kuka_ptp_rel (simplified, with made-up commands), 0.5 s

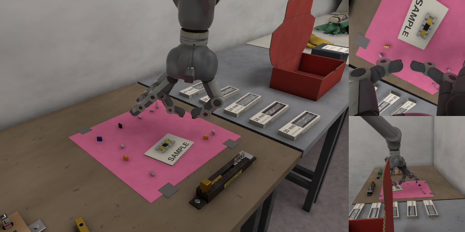R joints -6 34 3 100 -14 51 -30, 623 84 52, 4 2 -100, 90 43 5, 13, tips 0 -20 158, 30 124 158, 0 17 160, -30 125 157. Torso joints 687. Base. Camera 316 577 379, 50 -71 -49, -82 -58 0

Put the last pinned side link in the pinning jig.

PTP_REL {A1 8.27, A2 15.45, A3 5.21, A4 -26.83, A5 -8.30, A6 15.18, A7 -32.85}
GRIP(13.6)
